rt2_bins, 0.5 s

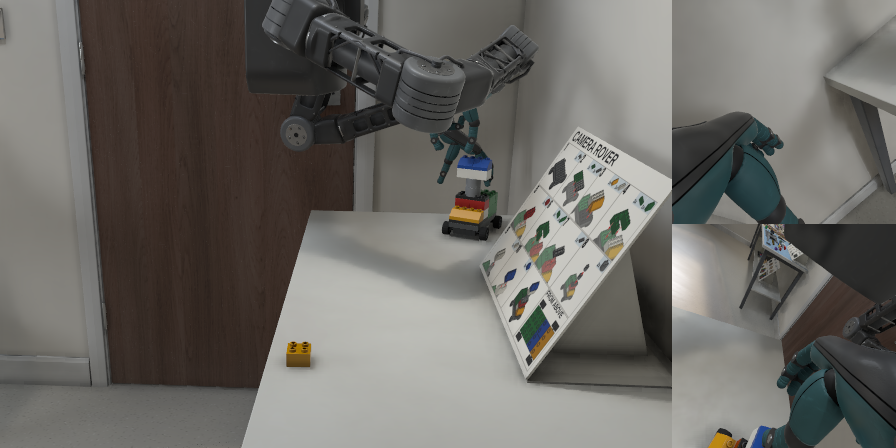R 334 -85 187, -1 -1 -100, -95 30 0, 48, tips 15 14 124, 23 77 125, 6 77 126, -10 40 66. L 361 232 41, 1 0 -100, -100 0 -1, 96, tips 15 12 123, 21 -106 124, 4 -106 125, -13 -107 122. Base. Camera 359 -1556 449, -17 94 -29, 98 18 1

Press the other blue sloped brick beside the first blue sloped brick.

0 122 123 133 128 128 114 98 128 123 128 128 133 128 128 134 128 128 128 128 128 128 128 128 128 128 0 128 128 128 128 128 128 128 128 128 128 128 128 128 128 128
